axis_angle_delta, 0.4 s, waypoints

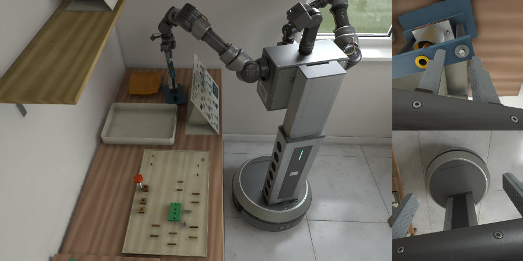R 379 -87 995, 0 0 -100, 0 -100 0, 110. L 484 602 1046, 0 0 -100, 87 -50 0, 32. Base. Camera -1063 730 2063, 67 -12 -73, -20 -98 -2

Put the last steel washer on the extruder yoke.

right position: 0.0 0.0 0.0; rotation: 0.24 -0.89 -0.40 0.1
left position: -7.1 4.8 3.2; rotation: 0.07 -0.10 -0.99 0.5
base: 0.0 0.0 0.0
